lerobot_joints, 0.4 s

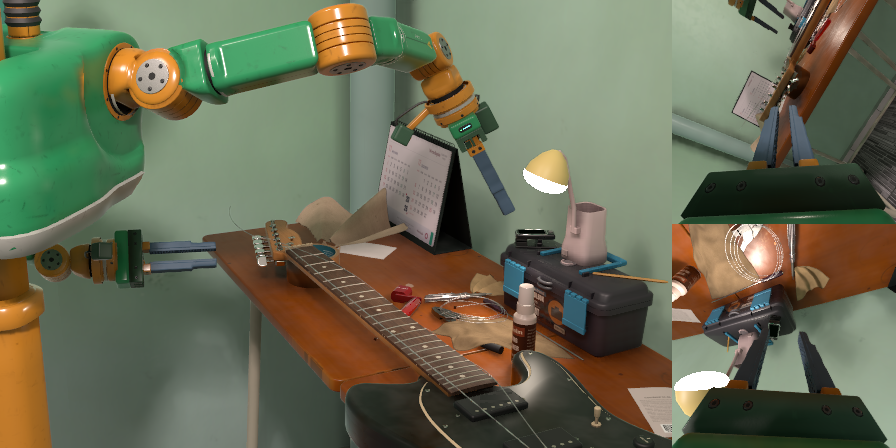R joints -25 109 6 77 84 -63 71, 347 -550 153, 15 -45 -88, 94 33 0, 42. L joints 24 24 -94 85 -119 -33 -86, 296 -116 38, 46 -89 -1, -51 -26 -82, 14. Torso joints 706. Camera -1041 -788 585, 90 31 -32, 33 -94 -1
{"right_j1.pos": -25.3, "right_j2.pos": 108.8, "right_j3.pos": 5.8, "right_j4.pos": 77.3, "right_j5.pos": 83.8, "right_j6.pos": -62.5, "right_j7.pos": 70.8, "right_grip.pos": 53, "left_j1.pos": 23.9, "left_j2.pos": 24.2, "left_j3.pos": -93.8, "left_j4.pos": 84.7, "left_j5.pos": -119.3, "left_j6.pos": -33.4, "left_j7.pos": -85.6, "left_grip.pos": 18, "t1.pos": 706.5}

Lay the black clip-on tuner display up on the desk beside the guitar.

{"right_j1.pos": -29.0, "right_j2.pos": 108.7, "right_j3.pos": 6.5, "right_j4.pos": 74.9, "right_j5.pos": 82.9, "right_j6.pos": -60.0, "right_j7.pos": 74.5, "right_grip.pos": 53, "left_j1.pos": 23.9, "left_j2.pos": 24.2, "left_j3.pos": -93.8, "left_j4.pos": 84.7, "left_j5.pos": -119.3, "left_j6.pos": -33.4, "left_j7.pos": -85.5, "left_grip.pos": 18, "t1.pos": 706.5}
